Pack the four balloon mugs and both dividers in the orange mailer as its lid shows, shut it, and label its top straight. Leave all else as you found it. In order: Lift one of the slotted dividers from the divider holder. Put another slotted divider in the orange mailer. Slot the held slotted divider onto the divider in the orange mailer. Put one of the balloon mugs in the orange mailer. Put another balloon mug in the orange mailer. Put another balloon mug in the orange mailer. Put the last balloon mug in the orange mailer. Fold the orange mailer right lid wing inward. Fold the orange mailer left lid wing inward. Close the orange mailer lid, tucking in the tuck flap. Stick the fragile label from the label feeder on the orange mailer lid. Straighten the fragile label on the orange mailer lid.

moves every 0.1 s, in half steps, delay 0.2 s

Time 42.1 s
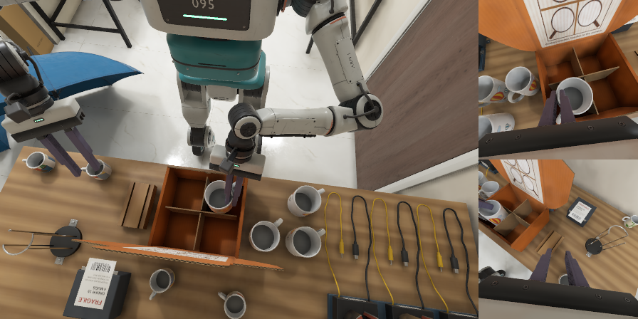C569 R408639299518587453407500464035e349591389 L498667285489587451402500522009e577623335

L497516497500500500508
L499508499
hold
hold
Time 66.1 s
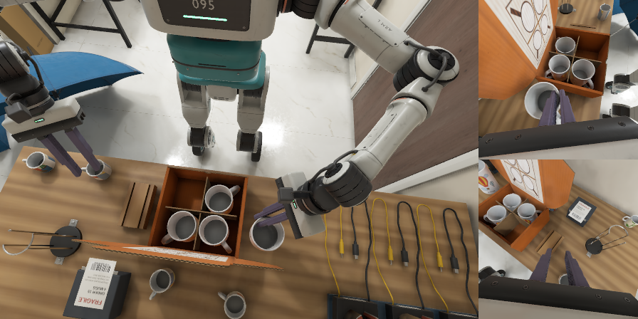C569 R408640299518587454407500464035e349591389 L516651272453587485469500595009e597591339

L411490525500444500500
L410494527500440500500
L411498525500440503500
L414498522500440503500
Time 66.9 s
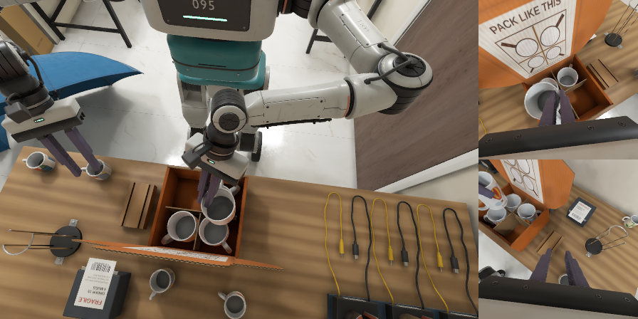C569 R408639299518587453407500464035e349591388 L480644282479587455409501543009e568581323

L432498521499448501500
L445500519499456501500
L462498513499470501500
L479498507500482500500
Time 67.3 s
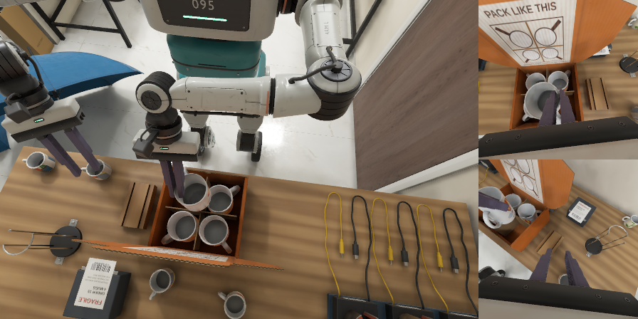C569 R408640299518587453407500464035e349591388 L462644288503587450400500495009e532581321

L492498503500492500500
hold
hold
L501500501
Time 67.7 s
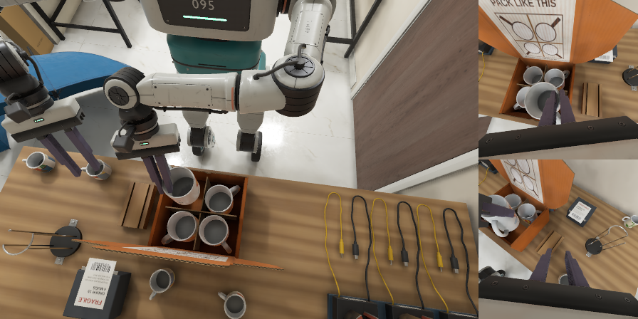C569 R408639299518587453407500464035e349591388 L457644289509586450402500482009e526581322

L501502501
L503512500
L503526500
L501544501
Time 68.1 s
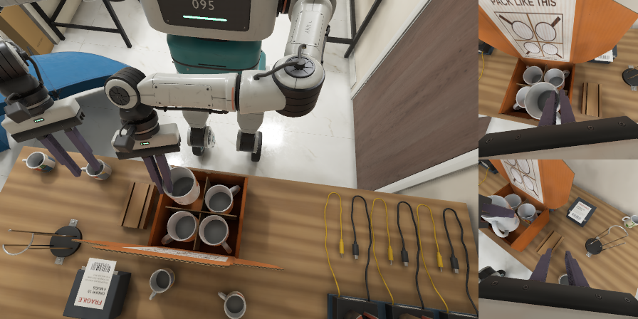C569 R408639299518587453407500464035e349591389 L457645289509586450402500483009e527581322

L501560501
L500570500
L500574500
L501566499
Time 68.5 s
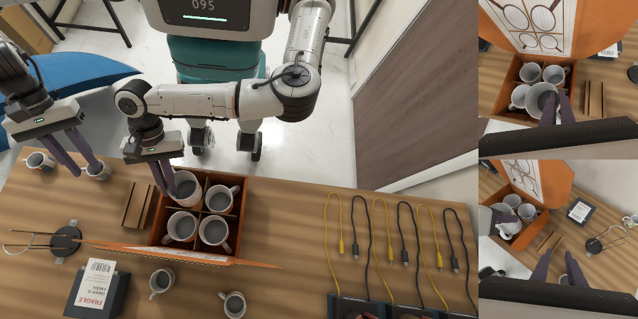C569 R408640299518587453407500464035e349591389 L458654289509586450402500483009e527587321

L503554497e499522501
L503538497e499514501
L503528497501502499510e499512501
L501516499501500499508
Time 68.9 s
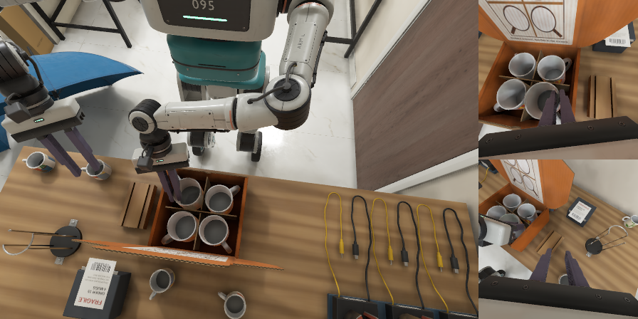C569 R408640299518587453407500464035e349591389 L458670288508586450402500483009e526594321

L500510500
hold
hold
hold
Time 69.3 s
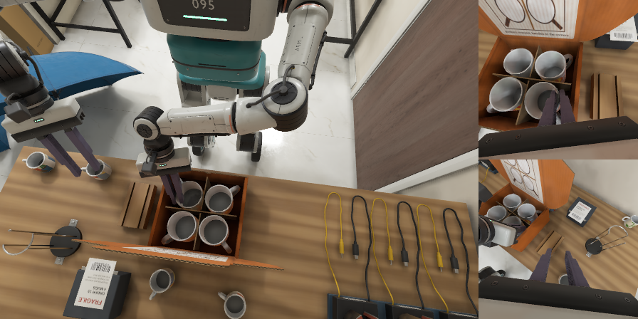C569 R408639299518587453407500464035e349591389 L458674288509586451402500483018e525596322

hold
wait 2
R501492493500494500505 L500492500
R504480484500488503500 L500480500
R508464469500478506500 L500462500
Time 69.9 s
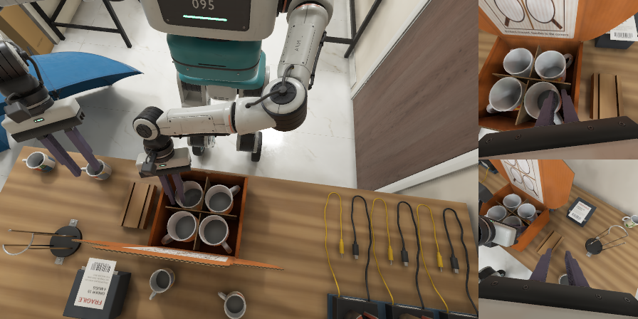C569 R408639299518587454407500463035e349591388 L458674288509587451401500483017e525596322

R512448453501466507500 L503446500500502500512
R516434440502456510500 L507432496500504500500
R520428430499450513500 L514426491499510499523
R522430426496446513500 L527424481500520497500
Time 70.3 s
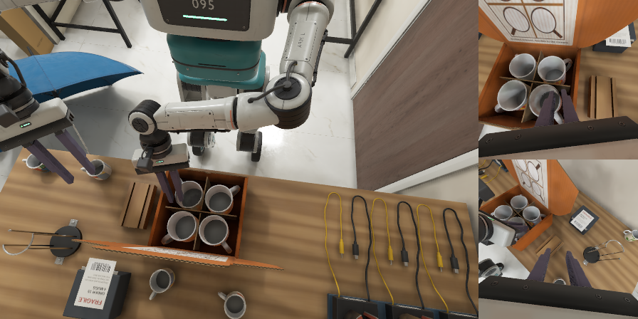C569 R410632292523588457415497448040e351589381 L458666288508586450401500484017e526592321

R522434423496444513500 L539428471500530494500
R520438419496442513500 L552434464500540494500
R520448419493442513500 L562438460501546493500
R520466428492448511500 L566440455500550492500
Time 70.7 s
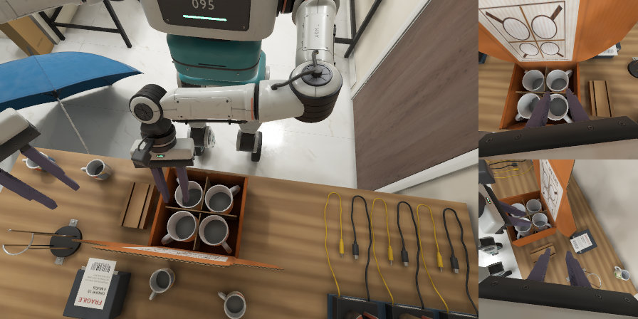C569 R415615274531590469448489415040e367582355 L465648283501586449400503503040e542580320

R518484439492458509500 L566442455499552493500
R514504457493472507500 L567444457500552492500
R512518473496484504500 L567444457498552490500
R508520486 L569446458498554490500
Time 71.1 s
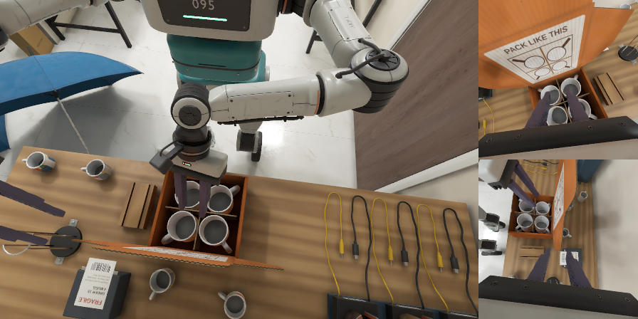C569 R419608261535591477480483403040e382576344 L478636274488586451407507535040e560576322

R504518496 L570448457500554492500
L572450455500554492500
L573454457498556490500
R499500499 L576456457498556490500
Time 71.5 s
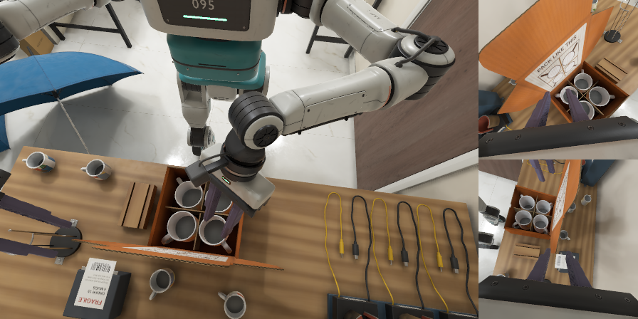C569 R422612258535591478488482402040e386577341 L494624265475587458429513569040e577575328

L576458457498558490500
L577460455498558490500
L574464455497556492500
L562476462497548492500
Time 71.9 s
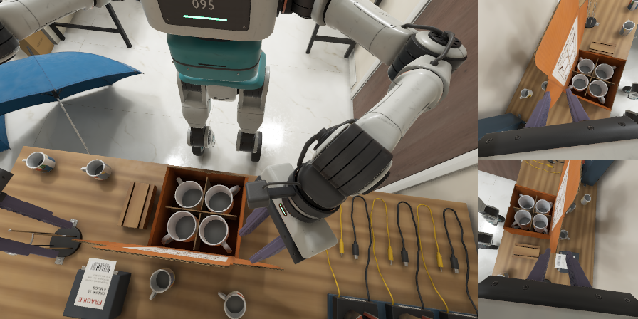C569 R422612257535591478488481403040e386577341 L513612254464589473471517594040e579575329

L548492471499540493500
L527508481497526494500
L510518490499514496500
L503520494
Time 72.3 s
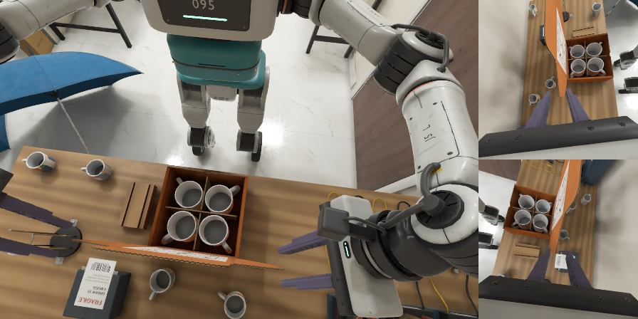C569 R422612257535591478488481403040e386577341 L525608247460590485505518598040e569572325

L497516497
L499508499499500499500
L500502500
hold
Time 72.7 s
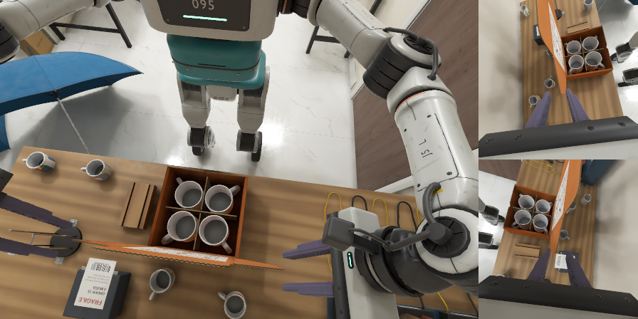C569 R422612257535591478488481403040e386577341 L525612246461591486509518598040e568574325

hold
R501504499 L497504500
R504510499 L496510499
R507520499499498501500 L493518499
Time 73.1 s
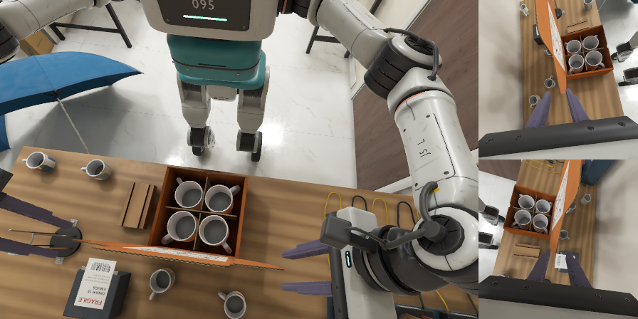C569 R422612257535591478488481403040e386577341 L525612246461591486509519598040e568574325

R510528496 L489526500
R514536497 L484536502500498500500
R518542498 L483542503
R517540503 L486542506
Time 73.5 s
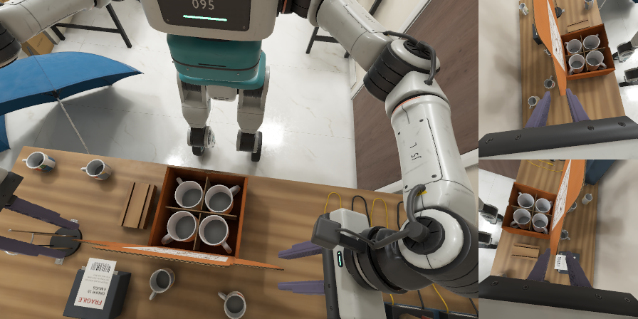C569 R423616257535591478488481403040e385579341 L523616246461591486509519598040e569576325

R514534508 L489536511
R512526517 L492526520
R509520525 L496518527
R507510527 L499512527
